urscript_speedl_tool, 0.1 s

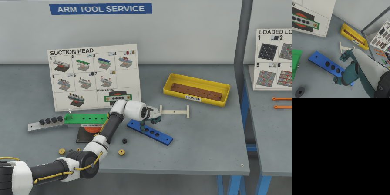R -55 1323 1163, -1 100 -1, 53 1 85, 62, tips 15 9 124, 23 85 125, 7 85 125, -10 40 66, -22 39 60. Base. Camera 1379, -3 70 71, 100 5 0

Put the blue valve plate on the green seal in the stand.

speedl(in_tool([-0.012, 0.004, 0.065, 0.00, 0.00, 0.00]), a=5)
rq_move(90)
set_thumb([0.000, 0.000, 0.000])
set_index([0.000, 0.000, 0.000])
set_middle([0.000, 0.000, 0.000])
set_ring([0.000, 0.000, 0.000])
set_little([0.000, 0.000, 0.000])
set_base([0.000, 0.000, 0.00])
